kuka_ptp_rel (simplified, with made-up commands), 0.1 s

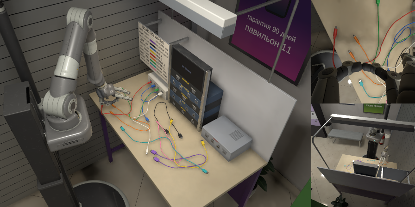R joints -53 43 5 131 71 -20 1, 347 342 100, 31 8 -95, 95 -13 30, 0, tips 0 -14 158, 30 111 168, 0 6 159, -30 116 164. Torso joints 953. Camera 146 -994 1338, 25 68 -69, 94 -35 0

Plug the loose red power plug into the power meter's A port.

PTP_REL {A1 -0.47, A2 0.34, A3 0.08, A4 0.82, A5 -4.33, A6 -2.88, A7 7.12}
SET_torso({t1 0.9})
